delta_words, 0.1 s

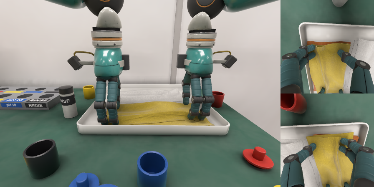R 133 153 321, 1 100 3, -1 3 -100, 61, tips 0 -38 145, 12 42 146, -12 39 147. L -65 152 293, 0 100 4, 2 -4 100, 58, tips 0 36 146, 12 -39 146, -12 -39 146. Base. Head 0 20. Camera 998, 0 34 94, 100 0 0

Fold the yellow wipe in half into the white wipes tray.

R away 2 tipaway 0 open 6t500497500i500504500m500503500 L down 1 away 3 tipaway 0 open 6t500503500i500497500m500496500
